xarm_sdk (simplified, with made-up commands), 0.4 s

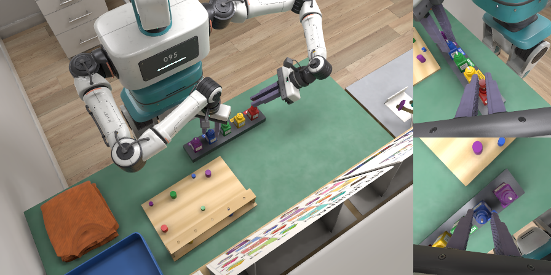R 307 44 91, 0 0 -100, -75 -67 0, 36. L 302 237 133, -36 -65 -67, -88 48 0, 14. Base. Camera 836 -251 1178, -42 22 -88, 51 86 -3
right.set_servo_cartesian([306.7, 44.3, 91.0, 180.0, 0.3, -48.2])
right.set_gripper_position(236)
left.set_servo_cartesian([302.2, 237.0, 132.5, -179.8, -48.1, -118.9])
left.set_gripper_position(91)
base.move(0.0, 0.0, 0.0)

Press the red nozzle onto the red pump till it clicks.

right.set_servo_cartesian([326.9, 15.7, 130.9, 180.1, 0.3, -50.5])
right.set_gripper_position(190)
left.set_servo_cartesian([302.0, 237.0, 119.8, -179.8, -48.1, -119.0])
left.set_gripper_position(1)
base.move(-0.1, 0.0, 0.0)
